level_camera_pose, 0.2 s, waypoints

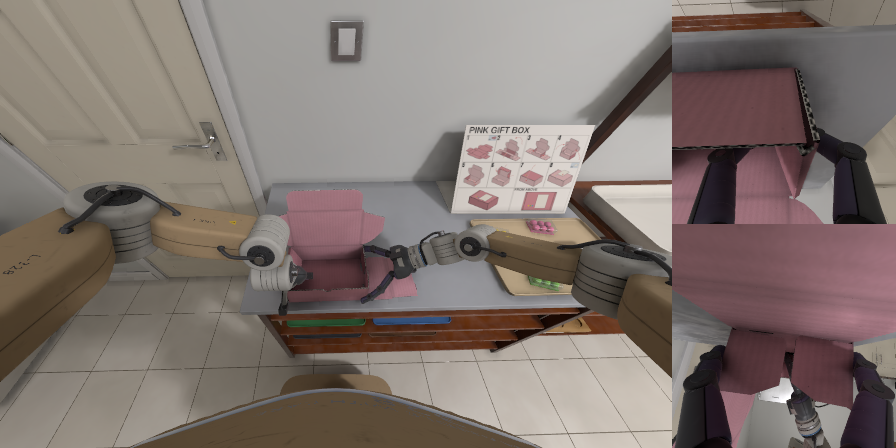R 73 577 321, -84 54 3, 2 9 -100, 126, tips 0 -74 146, 0 82 142. L -119 583 307, -1 90 44, -100 0 -3, 27, tips 0 23 146, 0 -21 146. Base. Head 0 49. Camera 605, 0 75 66, 100 0 0
R518644330416554503502509400126t500500500i500500500 L470646327499590544400500497027t500500500i500500500 B500500500 E500500

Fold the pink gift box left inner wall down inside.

R518644330416554503502509400125t500502500i500496502 L470646327499590544400500497000t500486495i500520492
